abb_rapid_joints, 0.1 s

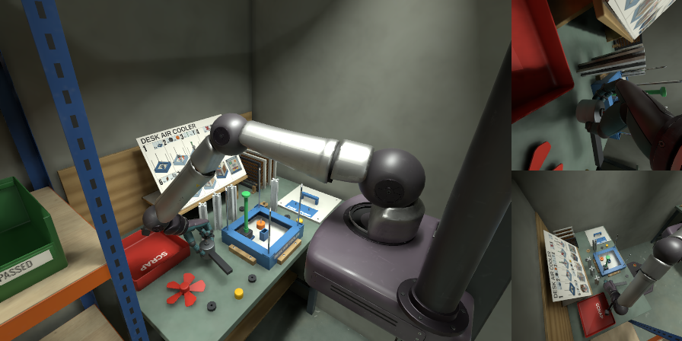R joints -13 85 14 57 123 -77 -74, 566 58 66, -44 -21 -87, 42 -91 0, 45, tips 16 16 124, 23 76 125, 6 77 125, -10 40 60, -21 40 54. Torso joints 922. Base. Camera -20 521 735, 55 -70 -46, -78 -63 1
MoveAbsJ [-13.1,84.7,14.1,56.8,123.2,-76.7,-74.2], vmax, fine, tool0;
g_MoveTo 45.3;
Set_thumb [15.6,16.0,124.3];
Set_index [23.4,76.1,125.5];
Set_middle [5.6,76.6,125.1];
Set_ring [-9.6,40.3,60.3];
Set_little [-20.6,39.8,54.4];
Set_torso [922.3];
Set_base [0.0,0.0,0.0];

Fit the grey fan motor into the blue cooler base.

MoveAbsJ [-12.1,69.9,13.5,71.9,122.5,-74.4,-69.1], vmax, fine, tool0;
g_MoveTo 30.3;
Set_thumb [18.4,53.0,113.1];
Set_index [21.6,56.3,121.3];
Set_middle [5.4,57.9,118.9];
Set_ring [-9.7,40.8,57.6];
Set_little [-20.8,39.7,52.7];
